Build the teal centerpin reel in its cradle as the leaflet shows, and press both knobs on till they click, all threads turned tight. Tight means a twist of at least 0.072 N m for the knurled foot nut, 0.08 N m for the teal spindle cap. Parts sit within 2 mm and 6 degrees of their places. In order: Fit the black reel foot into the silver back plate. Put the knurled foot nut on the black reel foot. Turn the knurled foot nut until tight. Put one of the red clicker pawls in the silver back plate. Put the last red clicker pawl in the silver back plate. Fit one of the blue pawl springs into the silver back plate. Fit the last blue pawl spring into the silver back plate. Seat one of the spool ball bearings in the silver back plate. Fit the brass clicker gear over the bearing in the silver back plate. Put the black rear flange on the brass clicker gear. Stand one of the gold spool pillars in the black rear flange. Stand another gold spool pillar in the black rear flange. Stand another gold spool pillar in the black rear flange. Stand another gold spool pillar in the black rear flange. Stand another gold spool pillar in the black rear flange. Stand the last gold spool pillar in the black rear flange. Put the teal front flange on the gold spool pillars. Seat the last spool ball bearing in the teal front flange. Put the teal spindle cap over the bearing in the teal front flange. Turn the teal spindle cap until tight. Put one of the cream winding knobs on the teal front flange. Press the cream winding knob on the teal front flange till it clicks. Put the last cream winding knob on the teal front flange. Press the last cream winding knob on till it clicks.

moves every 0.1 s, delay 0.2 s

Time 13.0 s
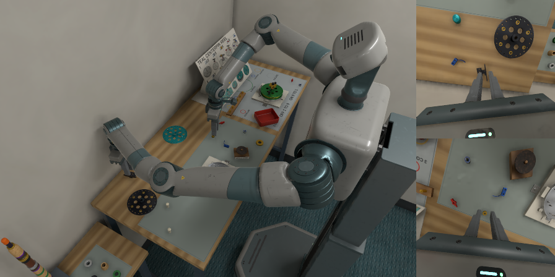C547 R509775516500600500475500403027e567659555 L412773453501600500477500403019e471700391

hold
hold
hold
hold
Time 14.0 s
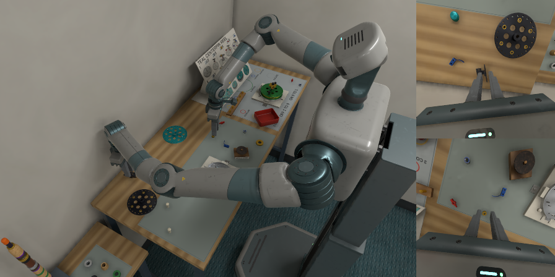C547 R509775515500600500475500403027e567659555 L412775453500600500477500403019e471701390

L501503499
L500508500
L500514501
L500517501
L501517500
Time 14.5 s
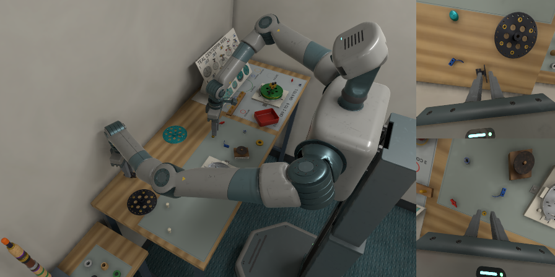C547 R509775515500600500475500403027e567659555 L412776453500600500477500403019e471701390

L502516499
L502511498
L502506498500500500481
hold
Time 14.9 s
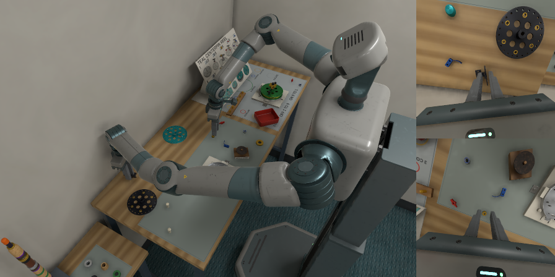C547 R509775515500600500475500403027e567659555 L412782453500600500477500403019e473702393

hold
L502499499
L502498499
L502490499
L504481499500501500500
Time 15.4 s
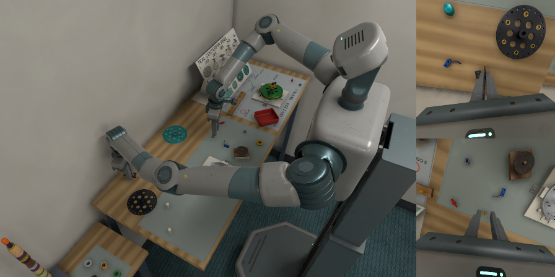C547 R509775515500600500475500403027e567659555 L412783453500600500477500403006e473703394

L515470501500507500500
L530464503500514500500
L550467505500525500500
L567474506500535499500
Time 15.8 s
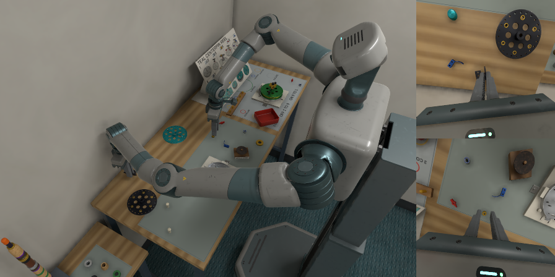C547 R509775515500600500475500403027e567659555 L414777453500600500474500404006e472702391

L577482508500545499500
L581488508500551499500
L581492509499555499500
L580495508499557498500e502506491
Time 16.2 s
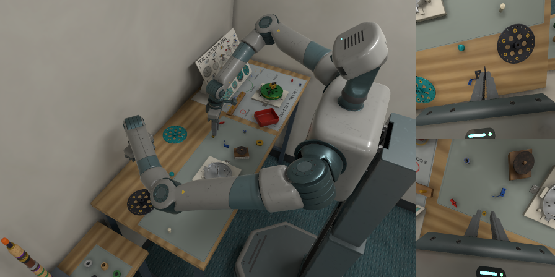C547 R509775515500600500475500403027e567659555 L433769456499600501440500420006e471707380

L579496509499558498500e501503497
L578498509499558498500
L580499509500557499500
L583501509500556499500
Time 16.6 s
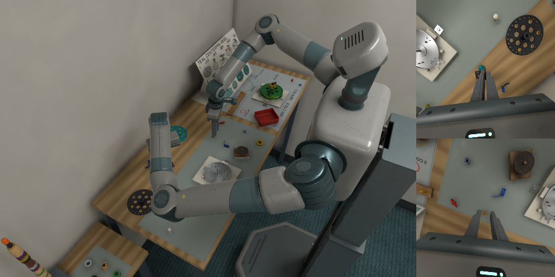C547 R509775515500600500475500403027e567659555 L457768458499600500405499468006e472710375

L583504509500552499500
L580508509500545499500
L564512507500534499500
L544516504500522499500
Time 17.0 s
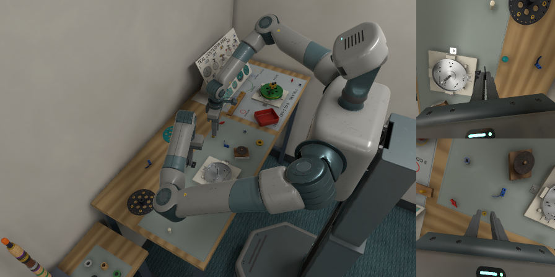C547 R509775515500600500475500403027e567659555 L482768461499600500403499526006e473711377

L525513502500512499500
R500499499
hold
L502501499
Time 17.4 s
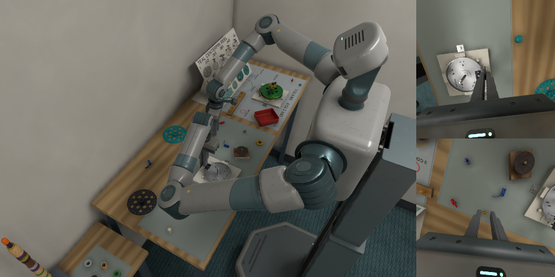C547 R509775515500600500475500403027e567659555 L495773463500600500413500549006e476715381

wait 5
L500499499
hold
hold
R500504500e500509500 L499502500e500499501
R500510502e500516501 L499506501
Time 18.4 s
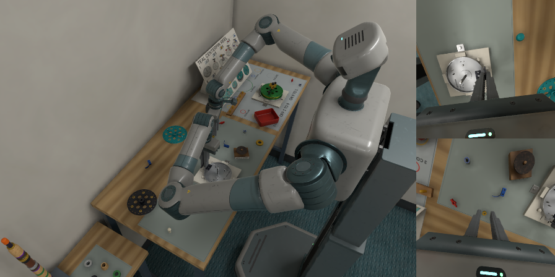C547 R509775515500600500475500403027e567659555 L496774463500600500413500549006e476716381

R500516502e502525501 L499509501
R500520501e502525501 L499511501
R500520500 L500511500
R501518499 L500511499
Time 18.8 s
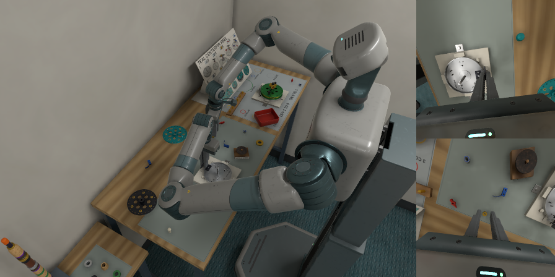C547 R509777516500600500475500403027e568662555 L496775463501600500413500549006e476716381

R500512499501500501500 L501507499
hold
L501501499
hold
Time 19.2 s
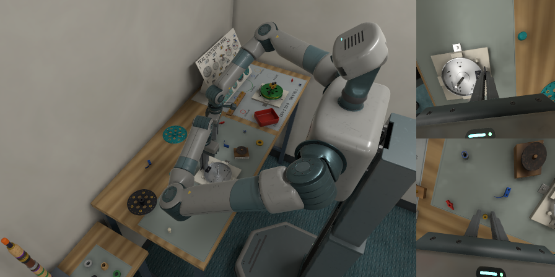C547 R509783516500600500475500403027e568668555 L495779464500600500413500549006e477717381

hold
R500499499500500500473
hold
hold
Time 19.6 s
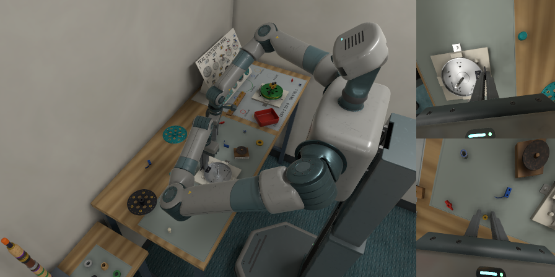C547 R509784516500600500475500403027e567668555 L495779464500600500413500549006e477717381

hold
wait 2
L501501499500499500510
L501501499500499500507
hold
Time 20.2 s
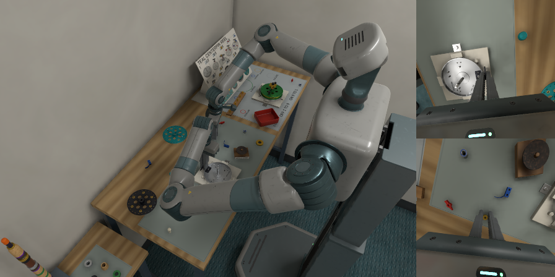C547 R509784516500600500475500403015e567668555 L495779464500600500413500549006e477717381

hold
L501494499
L501485499
L499469498
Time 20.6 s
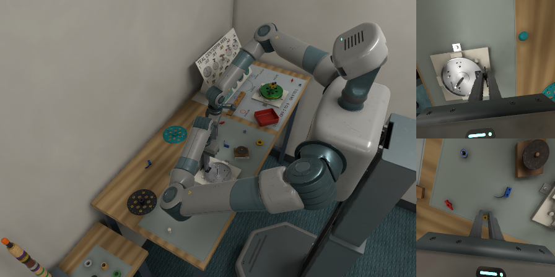C547 R509784516500600500475500403015e567668555 L495779464500600500413501549013e477718381

L496451497e484468503
R501494499500499500500 L483447488e477457492
R501487498 L463457474e475457473
R500475491500496500500 L445473460
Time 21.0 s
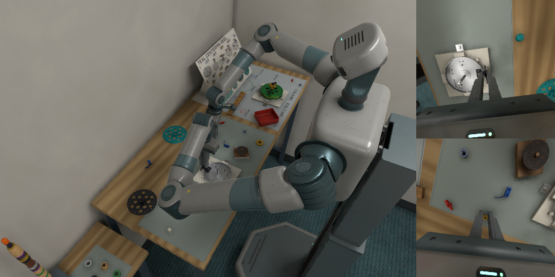C547 R509784516500600500475500403015e567668555 L495772463500600500413500549013e475714381

R498463478500492500500 L433486452500500500500
R496458460500486500500 L428493449
R495460443501481499500 L426497447
R495469429501476499500 L427499448
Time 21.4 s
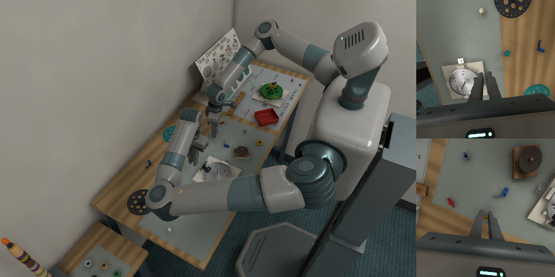C547 R508778514499600500478500402015e567664555 L481761454500600500413500549013e468702371

R493478421500473499500e454489462 L430499451
R493487417500472500500e451495456 L439499457
R493494417500473500500e451500452 L452498467
R494503420499476500500e454508451 L469498478
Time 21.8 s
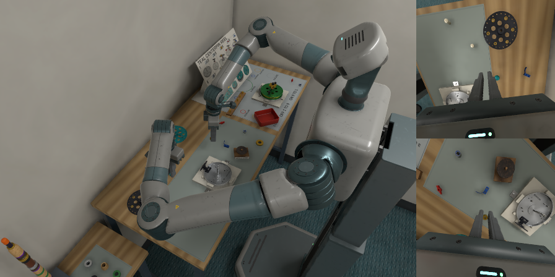C547 R506768495500600501501501400015e558658548 L458761439501600500413501549013e466698354

R495512427499480500500 L484498488
R496520443499486500500
R498524465
R500521484500496501500
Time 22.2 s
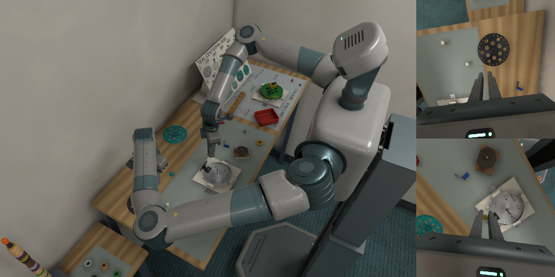C547 R503767470500600501528501404015e543659533 L445761430501600500413500549013e466695347

R501514495
hold
hold
hold
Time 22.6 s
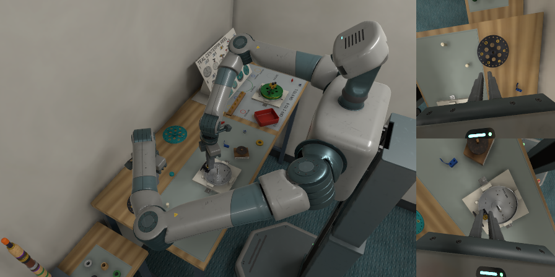C547 R502774461500600501535501406015e537665526 L445761430500600500413500549013e466694347

hold
hold
hold
hold
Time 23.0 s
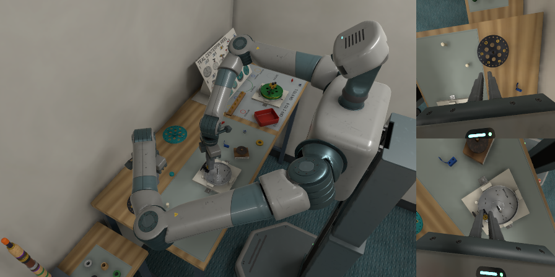C547 R502775461500600501535501406015e537665526 L445761430500600500413500549013e466694347

R502499502 L502498502
hold
hold
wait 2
R502501501
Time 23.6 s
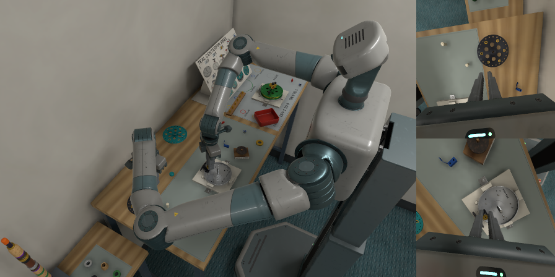C547 R502775461500600501535501406015e537665526 L445761430500600500413500549013e466694347

R502503502
R502505502
R502506502
R501506501
R501506500
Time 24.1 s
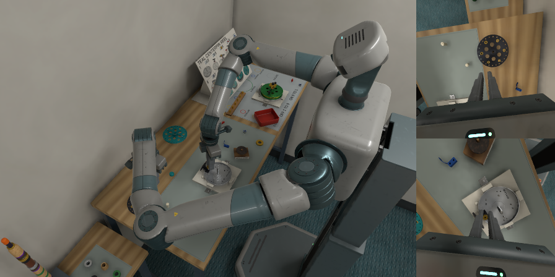C547 R503776462500600501535501406015e538666526 L445760430500600500413500549013e466694347

R501504500
hold
hold
hold
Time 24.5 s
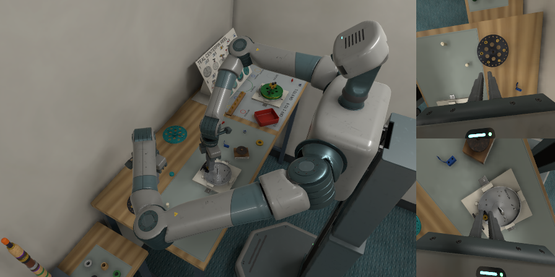C547 R502778462500600501535501406015e538667526 L445760430500600500413500549013e466694347

R502499498500523500500
R502499496500546500500
R502499495500566500500e501513500
R501499494500575500500e501513500
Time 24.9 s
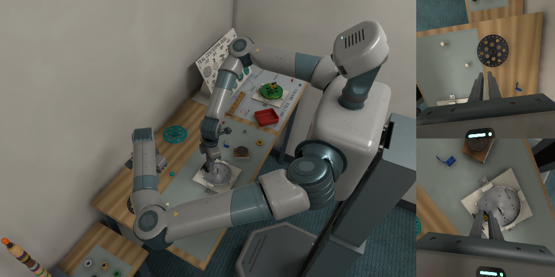C547 R503778462500600501531501405014e538668526 L445760430500600500413500549013e466694347

R499499495500579500500e501513500
R498499495499580500500
R497499496500581500500
R497499497500578501500
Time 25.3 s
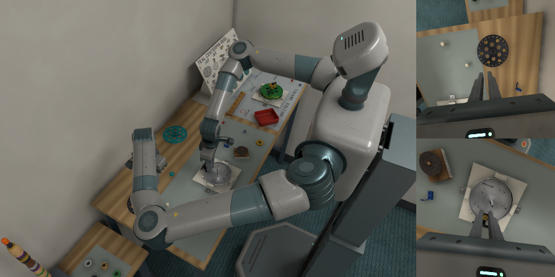C547 R502778460501600501459501409014e538672526 L445761430500600500413500549013e466695347

R497499498500559501500
R499499499500533501510
R502499501500495500505
R504499502500461500500
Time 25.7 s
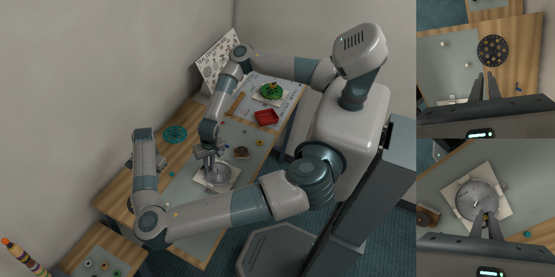C547 R501778459501600500405501468014e539676526 L445760430500600500413500549013e466695347

R505498503500437500500e497485499
R506498504500425501500
R505498505500422501500
R504500506500422500500
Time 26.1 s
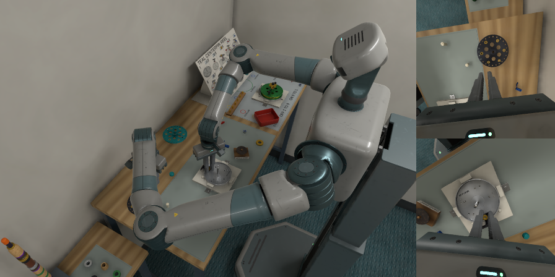C547 R502778459501600500415501448016e539676527 L445760430500600500413500549013e466695347

R502499506500422500500
R502499506500423500500
R501499505500439500500e498490498
R501499503500462500480e498492498
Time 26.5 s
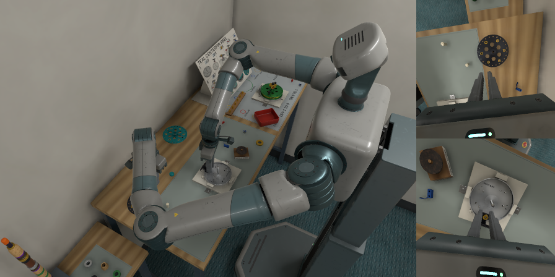C547 R502778461500600500481500402019e538671527 L445761430500600500413500549013e466695347

R501499500500498500500
R502499498500532500500
R501499496500557500500
R501499495500570500500
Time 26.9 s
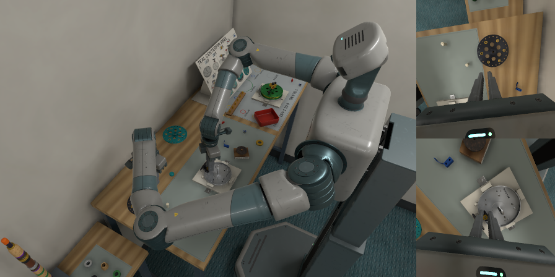C547 R502778462500600500530500405014e538668526 L445761430500600500413500549013e466695347

R500499495500576500500e502514501
R499499495500578500500e501514499
R498499496500580500500
R497499497500581500500
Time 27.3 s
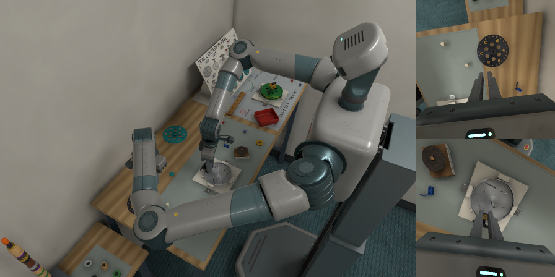C547 R502778460500600500466500406014e538671527 L445760430500600500413500549013e466695347

R497499498500568500500
R498499500500545500500
R501499501500510501510
R504499502500473501506
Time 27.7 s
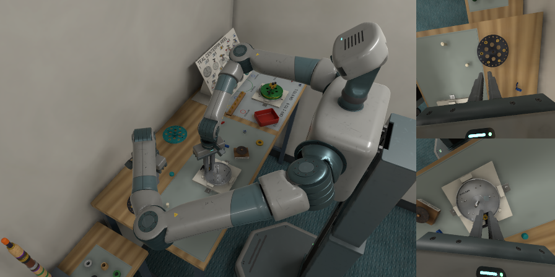C547 R501778459500600500407501463014e539676527 L445761430500600500413500549013e466695347

R505499502500444500500
R506499503500428500500e497485499
R505499503500423500500e497484499
R504499505500422500500e496484497
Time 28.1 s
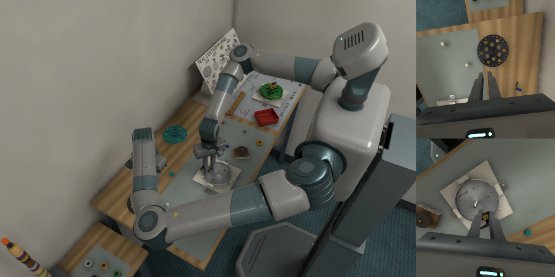C547 R501778459500600500411500455020e539676527 L445760430500600500413500549013e466695347

R503499505500422500500e497485498
R502500506500422500500
R502499505500431500500
R502499504500452500500
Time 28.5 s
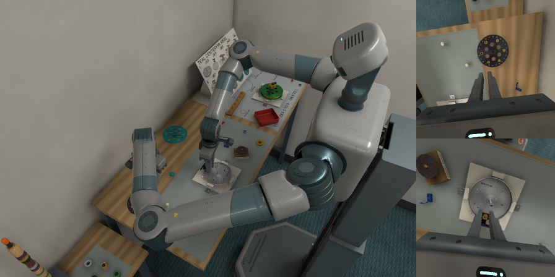C547 R502778460500600500473500404020e538671526 L445761430500600500413500549013e466695347

R502499501500483500480
R501499499500519500500
R501499497500548500500
R501499496500566500500e501511500
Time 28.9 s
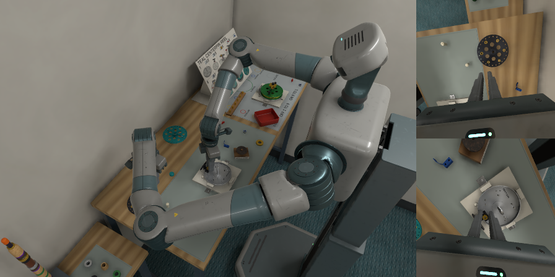C547 R502778462500600500531500405014e538668526 L445760430500600500413500549013e466695347

R500499495500574500500
R499499495500577500500
R498499496500579500500
R497500497500581500500
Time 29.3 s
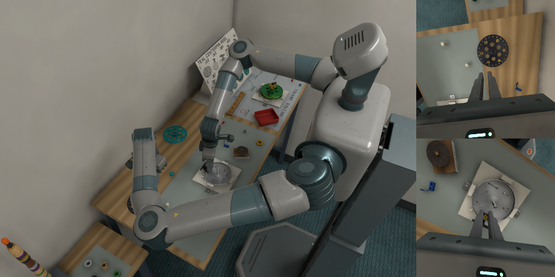C547 R502778460500600500474500404014e538671526 L445760430500600500413500549013e466695347

R497500498500576500500
R498500499500555501500
R500499500500526501510e500504499
R503499501500487501506
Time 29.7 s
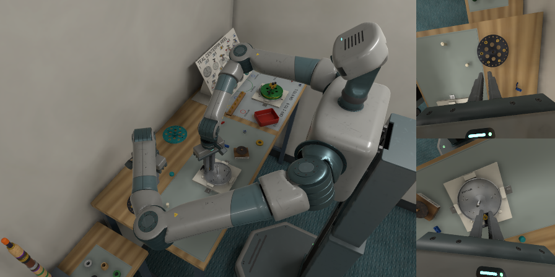C547 R501778459501600500410500456014e539676527 L445761430500600500413500549013e466695347

R505499502500455500500
R506499503500433500500
R505499504500424500500
R504499504500422500500e497486498
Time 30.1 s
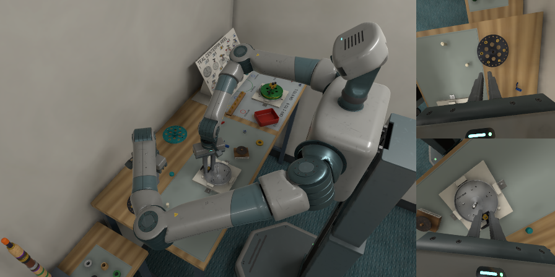C547 R501778459500600500408500461020e539676527 L445761430500600500413500549013e466695347

R503499505500422500500e497485498
R502499505500422500500e497485498
R502500506500425500500e498487499
R501499505500443500500
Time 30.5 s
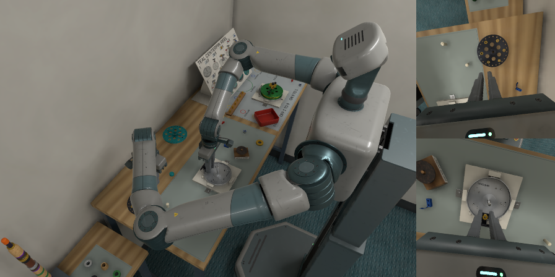C547 R502778460500600500465500406020e538671527 L445760430500600500413500549013e466695347

R502499503500466500500
hold
hold
R501499500
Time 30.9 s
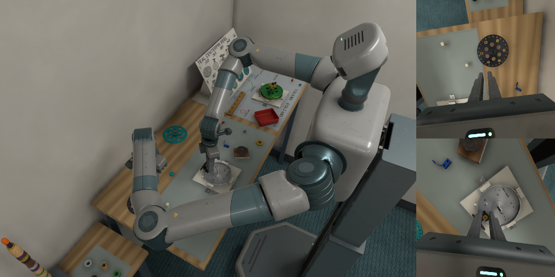C547 R502778462500600500530500405020e538668526 L445761430500600500413500549013e466695347

hold
hold
R502499498500523500480
R502499497500546500500
